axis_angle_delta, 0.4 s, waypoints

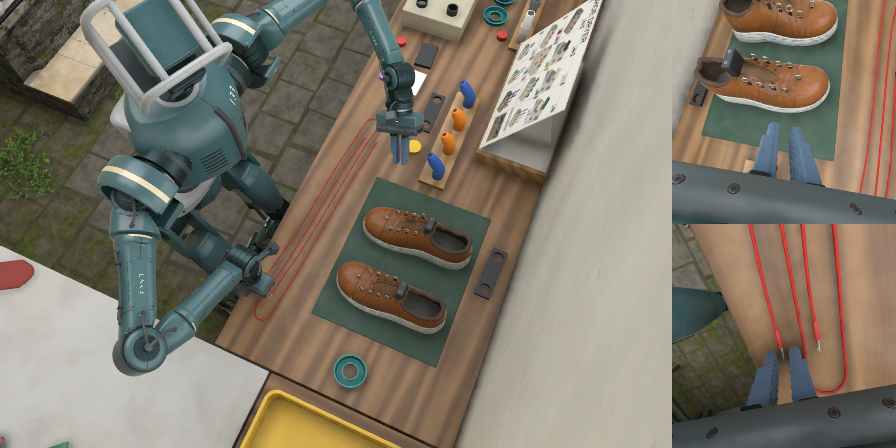R 264 -214 7, 0 0 -100, 100 -7 0, 14. L 476 213 167, 31 -54 -78, -93 0 -37, 13. Base. Camera 676 -530 1392, -20 38 -90, 90 43 -2

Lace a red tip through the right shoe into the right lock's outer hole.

right position: 0.0 0.0 -0.1; rotation: -0.72 -0.69 -0.02 0.1; gripper: 0.0
left position: 0.0 0.0 0.0; rotation: 0.35 -0.24 -0.90 0.9
base: -0.1 0.0 0.0
